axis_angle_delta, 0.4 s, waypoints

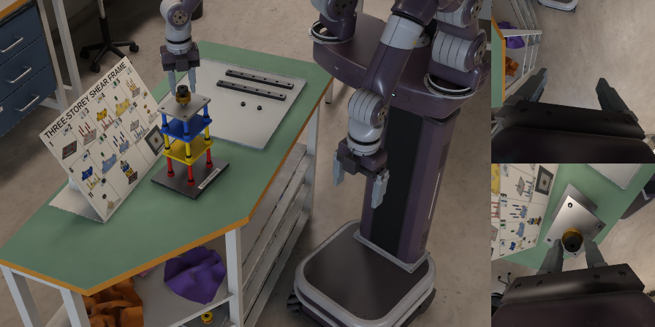R 473 -359 1088, 0 0 -100, -84 54 0, 41. L 462 213 1075, 0 0 -100, 0 100 0, 94. Base. Camera 1354 778 2031, -53 -55 -65, -70 71 -2

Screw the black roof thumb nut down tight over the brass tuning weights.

right position: -0.2 0.0 0.0; rotation: 0.00 0.00 1.00 50.0
left position: 0.0 0.0 0.0; rotation: -0.41 -0.91 0.00 0.1
base: 0.0 0.0 0.0
